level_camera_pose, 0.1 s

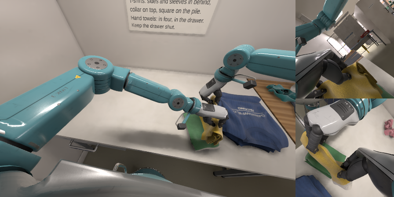R 316 382 296, 54 84 -9, -83 54 15, 2, tips 16 30 126, 21 47 125, 3 47 125. L 295 384 182, 56 82 -11, -81 57 15, 4, tips 14 -31 124, 21 -48 125, 3 -51 128. Base. Head 10 50. Camera 1395, 0 77 64, 100 0 0
R579596324554584491417554515002t500500500i500500500m500500500 L574596296556582489419557515004t500500500i500500500m500500500 B500500500 E500500

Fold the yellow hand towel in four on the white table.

R579595324554584491417554515000t505544479i496476486m502488493 L574596296556582489419557515001t506461482i496525486m502517490
